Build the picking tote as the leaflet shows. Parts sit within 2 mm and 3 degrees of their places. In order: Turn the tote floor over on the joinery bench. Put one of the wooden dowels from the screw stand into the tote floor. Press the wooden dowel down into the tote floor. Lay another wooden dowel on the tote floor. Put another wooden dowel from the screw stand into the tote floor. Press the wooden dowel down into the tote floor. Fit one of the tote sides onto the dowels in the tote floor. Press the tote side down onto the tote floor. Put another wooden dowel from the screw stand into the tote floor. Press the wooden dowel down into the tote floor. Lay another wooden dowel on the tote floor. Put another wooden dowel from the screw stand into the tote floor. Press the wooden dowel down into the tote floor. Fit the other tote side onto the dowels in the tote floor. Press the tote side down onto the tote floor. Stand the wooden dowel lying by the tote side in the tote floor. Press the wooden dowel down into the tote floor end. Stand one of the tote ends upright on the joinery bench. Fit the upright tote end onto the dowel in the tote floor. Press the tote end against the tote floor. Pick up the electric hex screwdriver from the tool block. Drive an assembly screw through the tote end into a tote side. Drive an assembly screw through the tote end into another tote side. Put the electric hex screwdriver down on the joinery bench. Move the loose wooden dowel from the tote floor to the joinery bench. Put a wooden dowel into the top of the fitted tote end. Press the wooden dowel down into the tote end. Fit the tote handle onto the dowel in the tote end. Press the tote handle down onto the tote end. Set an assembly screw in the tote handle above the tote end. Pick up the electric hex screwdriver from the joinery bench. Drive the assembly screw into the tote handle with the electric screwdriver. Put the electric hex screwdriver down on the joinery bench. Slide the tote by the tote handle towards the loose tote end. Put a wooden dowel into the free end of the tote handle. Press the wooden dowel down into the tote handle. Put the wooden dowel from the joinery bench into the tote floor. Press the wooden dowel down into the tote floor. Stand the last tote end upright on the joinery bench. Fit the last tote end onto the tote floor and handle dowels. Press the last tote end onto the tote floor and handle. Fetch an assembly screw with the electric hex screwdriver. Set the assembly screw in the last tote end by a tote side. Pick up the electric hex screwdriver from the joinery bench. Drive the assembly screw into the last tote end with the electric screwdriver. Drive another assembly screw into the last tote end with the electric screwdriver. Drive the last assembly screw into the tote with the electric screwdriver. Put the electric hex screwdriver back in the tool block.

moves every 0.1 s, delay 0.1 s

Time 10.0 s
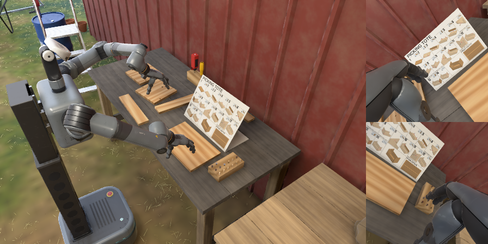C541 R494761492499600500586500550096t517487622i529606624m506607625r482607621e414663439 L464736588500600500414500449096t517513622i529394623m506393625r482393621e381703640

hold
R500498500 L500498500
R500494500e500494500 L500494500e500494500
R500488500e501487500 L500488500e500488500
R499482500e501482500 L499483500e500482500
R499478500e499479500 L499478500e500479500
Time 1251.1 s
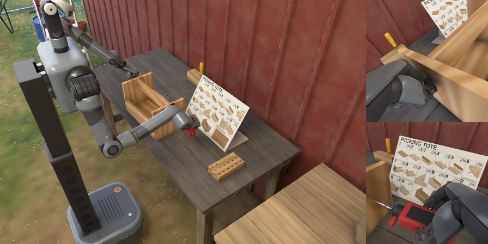C541 R504773552473589537579498561035t517519624i526570624m506571623r485571620e418740482 L415780668505597476402500480000t537435602i525455563m506459565r487462559e325674659

R499500501r498496500
Rr498495499
Rr498495499 Li500502500
Rr498495499
R498499501t510554473r498496500
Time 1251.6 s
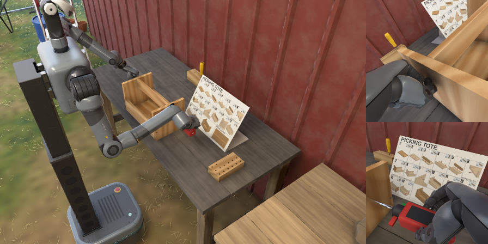C541 R504773553474589537579498561035t517519624i526570624m506571623r485571620e418740482 L415780668505597476402500480000t537435602i525456564m506459565r487462559e325674659

Rr498496500 Lt500496497i500501500
Rr498496500
Rr498495499
Rr498495499
Rm500484495r498495499
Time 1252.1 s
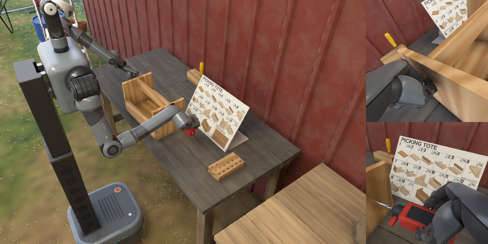C541 R503773553474589537580498561035t517519624i526570624m506571623r485571620e417740482 L415780668505597476402500480000t537436602i525456564m506459565r487462559e325674659

Rr498496500
Rr498496500 Lt501496497
Rr498496499
Rr498495499
Rr498495499
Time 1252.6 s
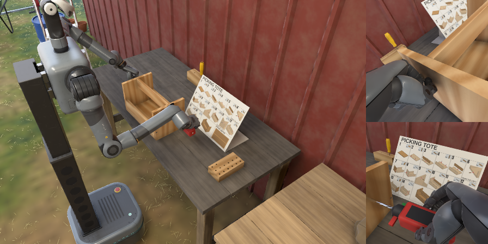C541 R503773553474589537579498561035t517519624i526570624m506571623r485571620e417740482 L415780668505597476402500480000t537436602i525456564m506459565r487462559e325674659

Rr498496500
Rr498496500
Rr498496500
Rr498495499
Rr498495499
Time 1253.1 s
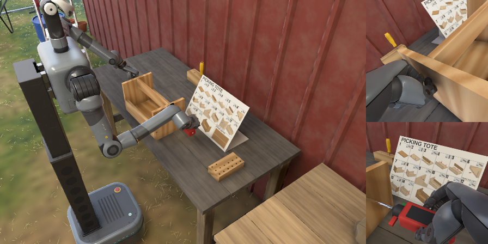C541 R503773553474589537580498561035t517519624i526570624m506571623r485571620e417740482 L415780668505597476402500480000t537436602i525456564m506459565r487462559e325674659

Rr498495499
Rr498496500
Rr498496500
Rr498496499
Rr498495499
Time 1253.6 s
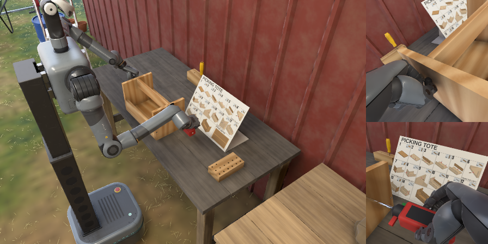C541 R503773553474589537580498561035t517519624i526570624m506571623r485571620e417740482 L415780668505597476402500480000t537436602i525456564m506459565r487462559e325674659

Rr498495499
R499500501r498496500
R499500502r498496500
R499500503500498502500r498496500
R498500504r498495499 Lt500496496
R498500505499498503500r498495499
R497500505499498503500r498495499
R496500505r498495499 L502499497t501495497
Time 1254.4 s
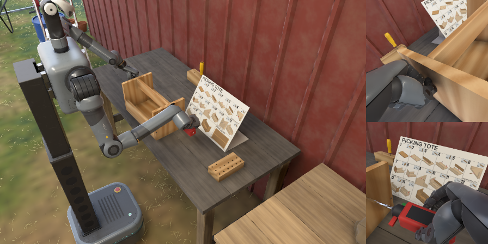C541 R504774554473589537579498562035t517519624i526570624m506571623r485571620e418740482 L415780668505597476402500480000t537436601i525456564m506459565r487462559e325674659

R496500505r498495499
Rr498495499 L502499497
Rr498495500
R495500504r498495500 Lt501494496
Rr498495499
